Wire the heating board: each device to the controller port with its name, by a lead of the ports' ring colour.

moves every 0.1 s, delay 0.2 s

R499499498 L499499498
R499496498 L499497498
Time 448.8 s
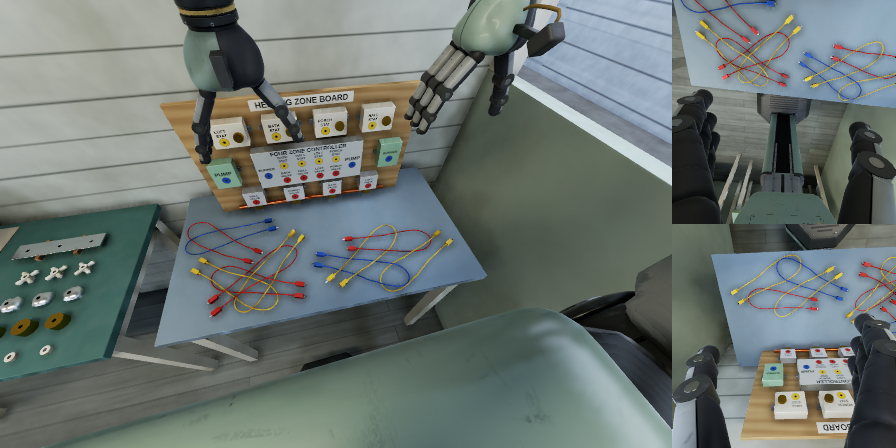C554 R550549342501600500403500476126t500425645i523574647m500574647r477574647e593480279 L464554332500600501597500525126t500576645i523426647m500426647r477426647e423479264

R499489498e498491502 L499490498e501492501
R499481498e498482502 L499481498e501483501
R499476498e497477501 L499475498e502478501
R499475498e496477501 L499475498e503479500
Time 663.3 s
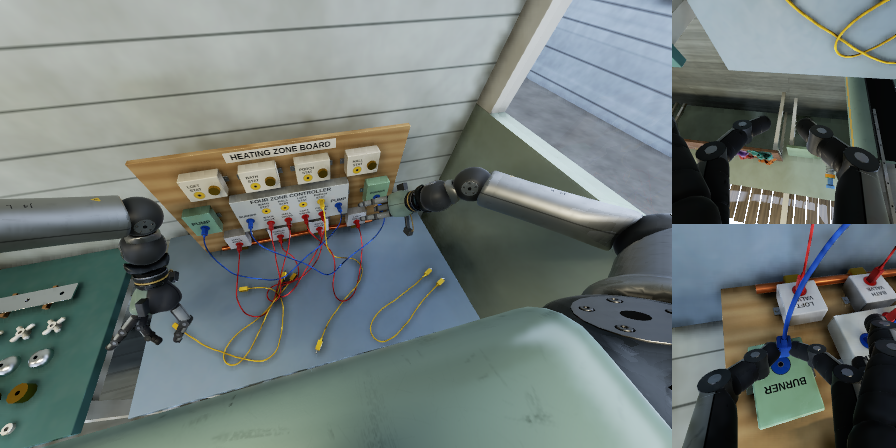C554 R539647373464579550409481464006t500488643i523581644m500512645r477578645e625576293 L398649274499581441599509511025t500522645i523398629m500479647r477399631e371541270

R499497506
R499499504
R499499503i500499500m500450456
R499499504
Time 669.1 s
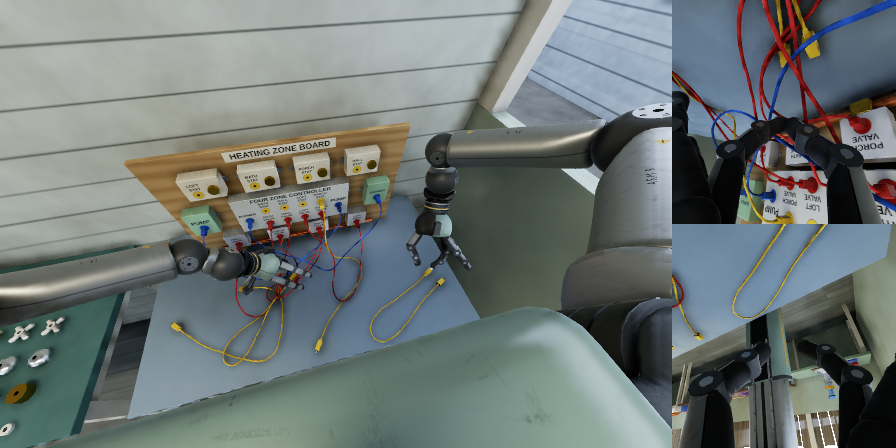C554 R565647319506581442599490496025t500478645i523602629m500521647r477603629e601542321 L458667333538582542424503564000t500509645i523410638m500495647r477406637e371576265

R501502493500481500500e482497509 Lt500481489i500499499m500529480r500498498
R501500497500490500500 Lt500468478i500502501m500545460r500499499
Lt500464473i500503502m500548451r500502501
Li500507504r500502501
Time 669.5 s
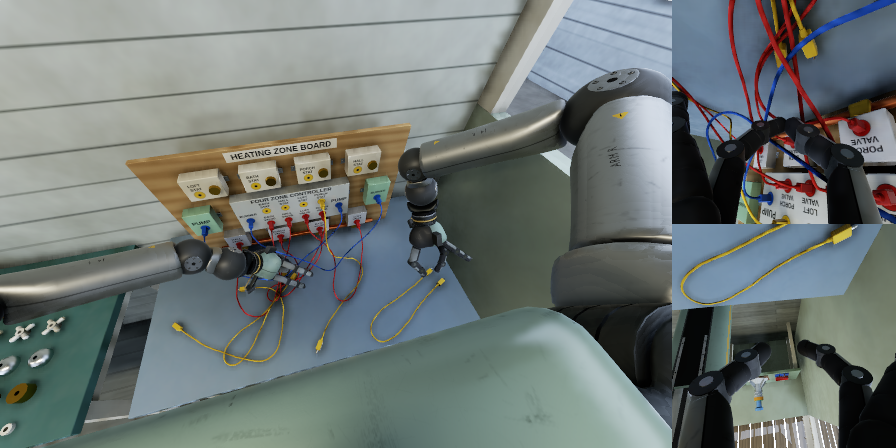C554 R567649317526581447594491533025t500478645i523602629m500521647r477603629e594540325 L458668333539582543423503564000t500509644i523409638m500496646r477406636e372576266

R500500499500500500500 Li500507504m500549452r500501501
Lt500469478i500507504m500545458r500502501
Lt500475483i500507504m500540467r500503502
Lt500480487i500507503m500533475r500505503
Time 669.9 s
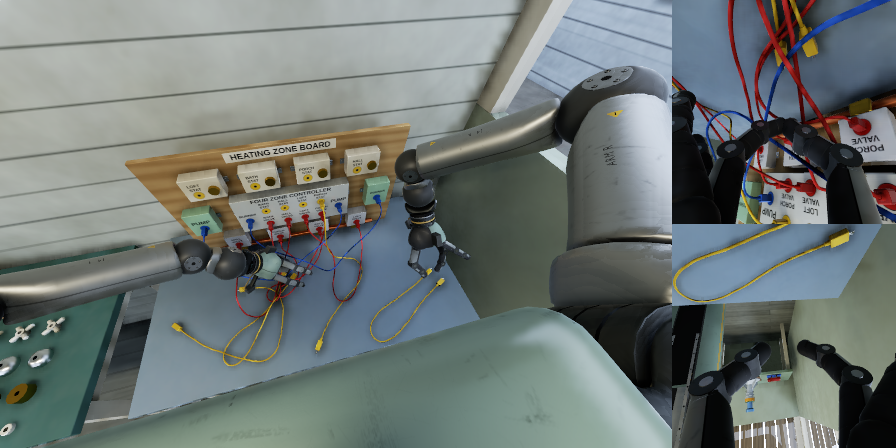C554 R567649317528581448593491537025t500478645i523602629m500521647r477603629e592540325 L458668333538582543424502564000t500506643i523415642m500496646r477413641e371576266

Lt500486491i500507503m500526483r500504502
L499500499t500492495i500507503m500517490
Lt500498498i500507503m500507496r500503501
L499499499t500503500i500504501m500499500r500501500
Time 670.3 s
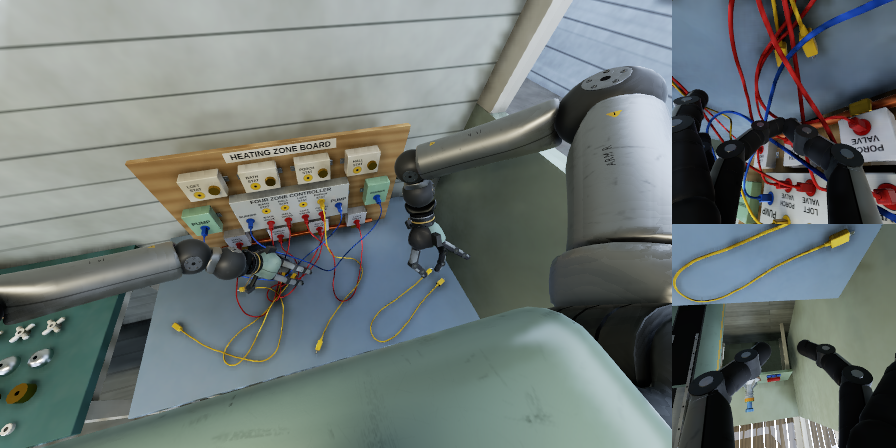C554 R567649317528581448593491537025t500478645i523602629m500521647r477603629e592540325 L458668333538582543424502564000t500507643i523423646m500496646r477418644e372576266

Li500495497r500496498
Lt500499499i500488494m500504498r500494496
Lt500482491i500485493m500527483r500493496
L501501499t500505501i500474484m500498501r500480486
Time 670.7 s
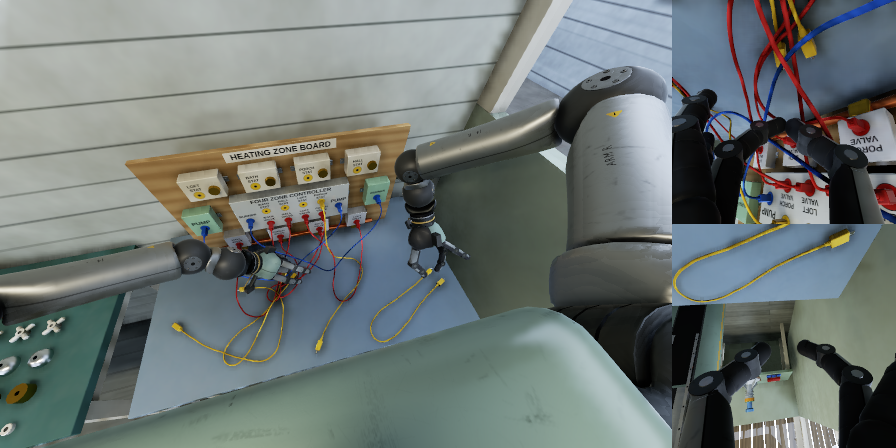C554 R567649317528581448593491537025t500478645i523602629m500521647r477603629e592540325 L458668333538582543424502564000t500511643i523426646m500495646r477418644e371576265

L502507499t500503502m500499502
L502513498t500502502m500500502
L501519498m500503501
L500521499t500498501
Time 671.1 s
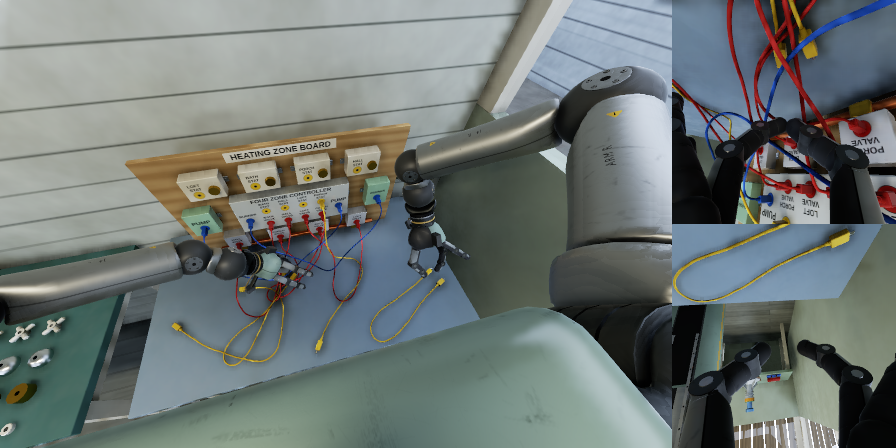C554 R567649317528581448593491537025t500478645i523602629m500521647r477603629e592540325 L458670333538582543424502564000t500512644i523400632m500495647r477400632e372578266

L500522499t500497500m500503499
L501521498t500496500m500503499
L501519497t500496500
L503516497t500495500
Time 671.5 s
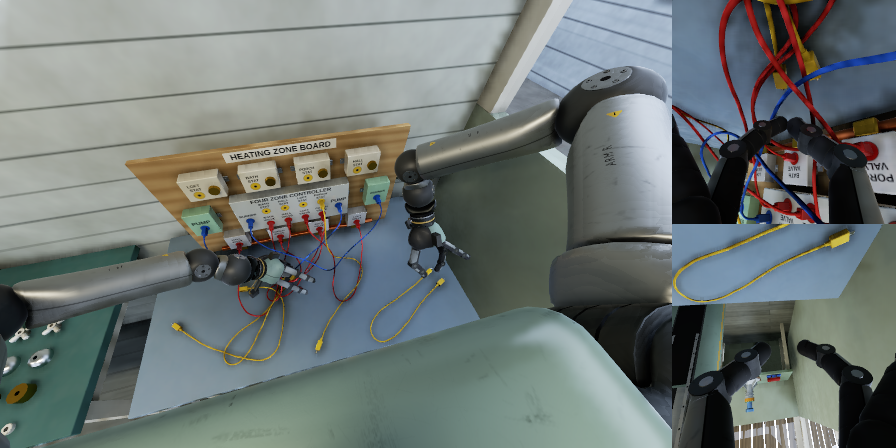C554 R567649317528581448593491537025t500478645i523602629m500521647r477603629e592540325 L458679333539582542424502565000t500511645i523398630m500497648r477398629e375583266

L504511496t500494500m500504499
L505507495t500498499m500497498e505503504
Lt500502499m500493498
Lt500507498m500489497
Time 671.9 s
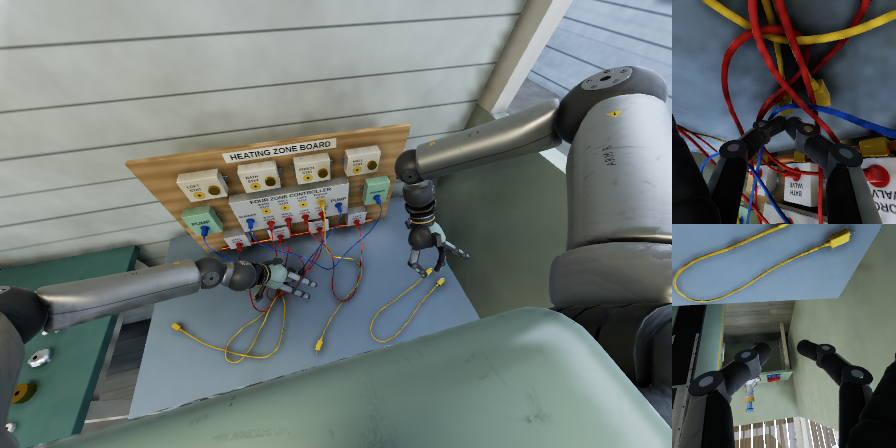C554 R567649317528581448593491537025t500478645i523602629m500521647r477603629e592540325 L460685332539582543424502564000t500510646i523398630m500496648r477398629e376586266

Lt500512499m500485498
L500500499t500516499m500482499
Lt500514499m500484499
Lt500511499m500488500
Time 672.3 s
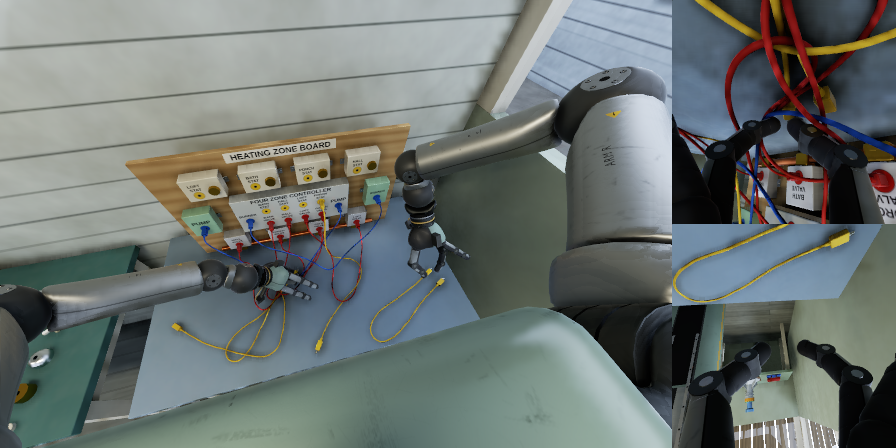C554 R567649317528581448593491537025t500478645i523602629m500521647r477603629e592540325 L460686332538582543424502564009t500514644i523398630m500487645r477398629e377586267

Lm500491502
Lt500504500
Lt500501501m500495503
Lt500499501m500497503
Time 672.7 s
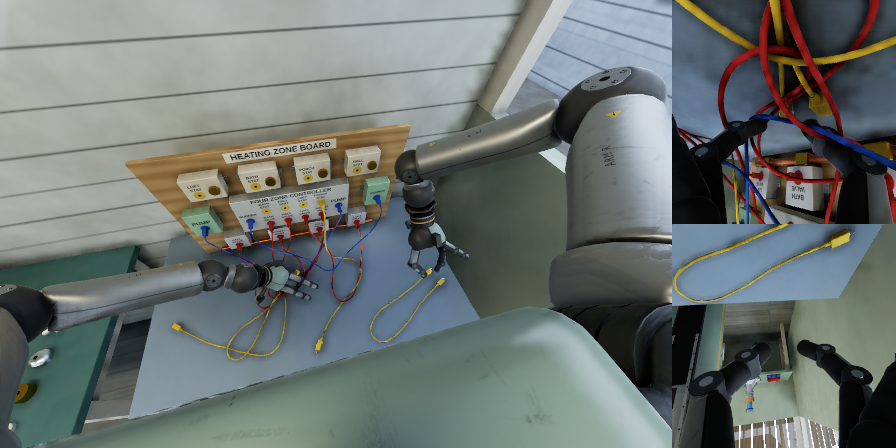C554 R567649317528581448593491537025t500478645i523602629m500521647r477603629e592540325 L460686332538582543423502564035t500528643i523398630m500475644r477398629e377586267

Lt500498501m500498503
Lt500497501m500498503
Lt500496501m500498502
Lt500496501m500498502
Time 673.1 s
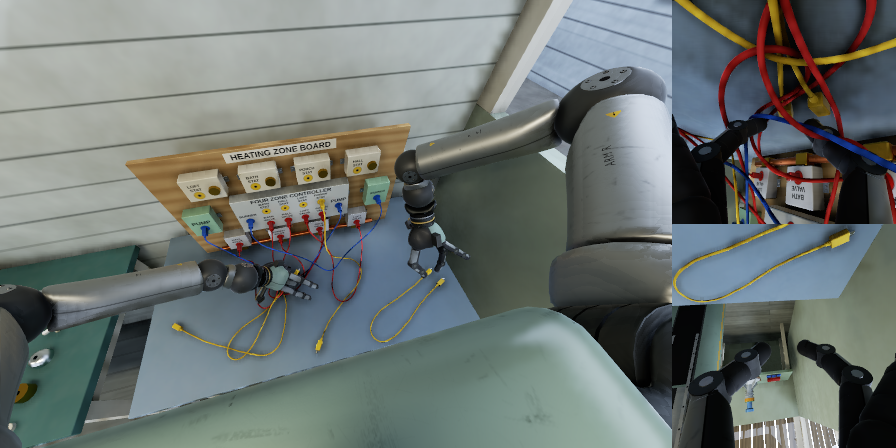C554 R567649317528581448593491537025t500478645i523602629m500521647r477603629e592540325 L460686332538582543424502564034t500527644i523398630m500476646r477398629e377586267

Lt500496500m500498501
Lt500497500m500498501
Lm500498501
Lt500498500m500499501
